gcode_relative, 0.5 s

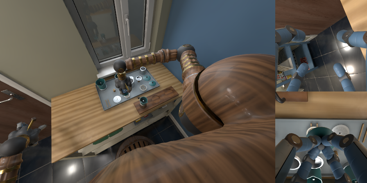R 543 -149 185, 1 0 -100, 71 70 1, 9, tips 0 -14 179, 14 0 179, -1 15 179, -15 0 178. L 560 578 154, 59 40 -71, 28 -92 -29, 90, tips 0 55 179, 54 0 179, 0 -55 179, -54 0 179. Base. Head -29 57. Camera 97 -32 858, 48 -27 -84, -48 -88 0

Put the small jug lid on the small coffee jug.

T1 G91 G1 X-85.2 Y-76.0 Z21.3 A0.0 B0.1 C0.5 S0.0
T2 G91 G1 X-0.1 Y-0.3 Z0.2 A0.0 B0.0 C0.0 S89.9
